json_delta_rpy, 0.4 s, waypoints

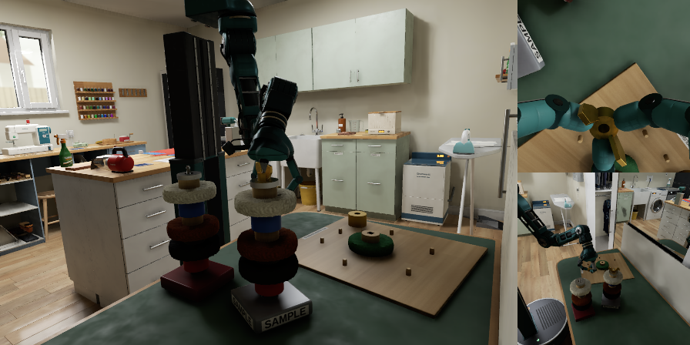R 337 -425 156, -1 0 -100, 4 100 0, 17, tips 0 -17 136, 15 9 136, -13 8 135. Base. Camera 585 -1089 352, -38 91 -18, 92 38 -5

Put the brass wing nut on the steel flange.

{"arm": {"position": {"x": -83.7, "y": -87.3, "z": 95.7}, "rotation": {"roll": -0.1, "pitch": 1.0, "yaw": -11.8}, "grip": 0.01, "thumb": {"thumb_x": 0.0, "thumb_y": 6.6, "thumb_z": -4.4}, "index": {"index_x": -11.0, "index_y": -8.0, "index_z": -8.0}, "middle": {"middle_x": 9.0, "middle_y": -4.0, "middle_z": -6.0}}}
